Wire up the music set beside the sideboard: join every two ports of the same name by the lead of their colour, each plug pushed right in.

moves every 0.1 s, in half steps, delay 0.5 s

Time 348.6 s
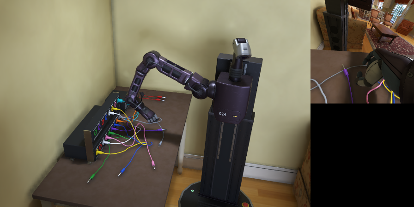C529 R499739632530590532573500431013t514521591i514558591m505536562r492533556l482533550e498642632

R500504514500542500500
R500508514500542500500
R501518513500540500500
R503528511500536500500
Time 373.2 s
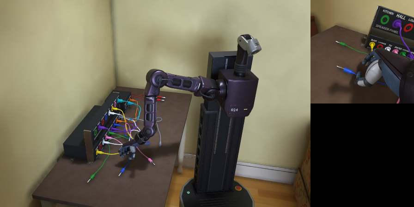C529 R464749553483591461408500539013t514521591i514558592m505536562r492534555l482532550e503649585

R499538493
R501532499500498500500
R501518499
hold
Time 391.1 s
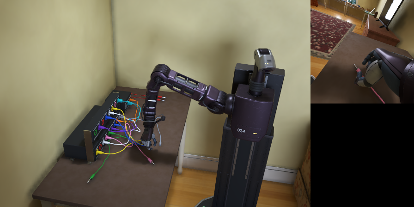C529 R498746571531593479449498414014t515520590i514558591m505537562r492534556l482533550e508644585

R491502506500516500500
R499500501
hold
hold
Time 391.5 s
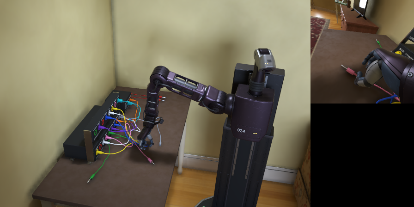C529 R491748573525591466420500440014t515520590i514558591m505537562r492534556l482533550e507647585

hold
hold
hold
hold
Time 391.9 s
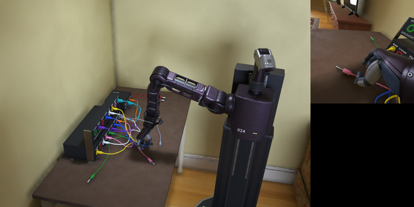C529 R489749575522591464415500448014t515520590i514558591m505537562r492534556l482533550e507648586

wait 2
R509510486
R517524475
R524536462
R526542461
R520544466
R514544477
R507540490
R504534496
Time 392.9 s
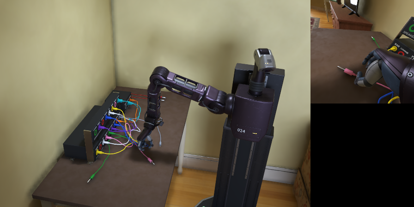C529 R491751573522591464415500448014t515520590i514558591m505537562r492534556l482533550e507649587

R501520499500500500500
hold
hold
hold
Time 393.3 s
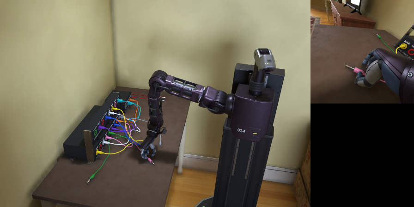C529 R494759566522591464415500447014t515520590i514558591m505537562r492534556l482533550e506655590

hold
hold
hold
R500500500
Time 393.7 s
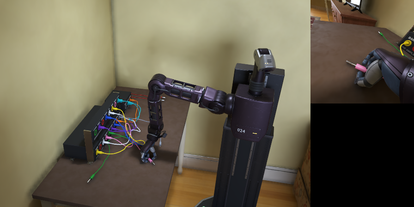C529 R494764566522591464415500447014t515520590i514558591m505537562r492534556l482533550e505660591

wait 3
R503500500t500510500i501490500
Rt499502500i500498500
R504502499t500505498i501495498m500500498r500500498l500500498
Rt500506498i501495497m500500497l501500498
Rt501507497i501493497r500500498l501500498
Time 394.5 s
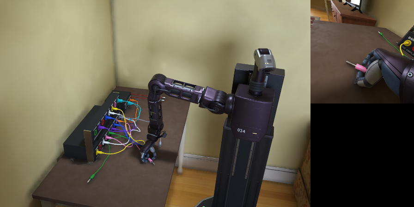C529 R494764566522591464415500447014t515520590i514558591m505537562r492534556l482533550e505660591

Rt500504499i500497499m500500497r500500498l501500498
Rt500502500i500498500r500500498
R501498499t500501500m500500497r500500498l500500498
Rt500502500i500497500r500500498l500500498
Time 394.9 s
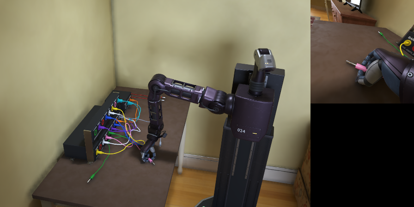C529 R495764566522591464415500447006t514526589i515552590m505537561r492534554l482533549e505660591

R501496499t500503499m500500497r500500498
R501482499i501496499r500500498l500501498
R501466499t501504499m500501498r500501498
R501456499i501496498
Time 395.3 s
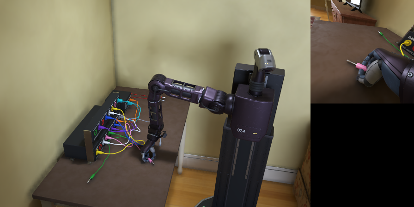C529 R495764566522591464415500447003t515528589i515551590m505537557r492534552l483533547e505660591

R501460499l500501499
R501474499
Rr499501499
hold
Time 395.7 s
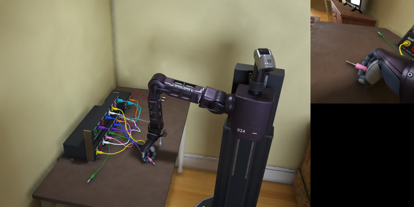C529 R495762566522591464415500448003t514528590i515550591m505537554r492534550l482534545e505659591

hold
R501476499500502500500t501507497i501494497e502482482
R501452501500506500500t501509496i501492496e509460477
R497442514501516499500e514448477
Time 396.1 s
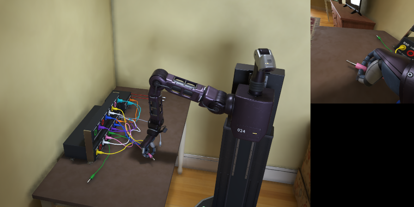C529 R495756566522591464415500448003t515528590i516550591m505538554r492535548l482535543e506652588

R493448530501528499500m500500499r500501499e514456486
R488460542501536496500i502492496
R486468545501538496500t501508497
R486474545501540496500
R486474545500540497500
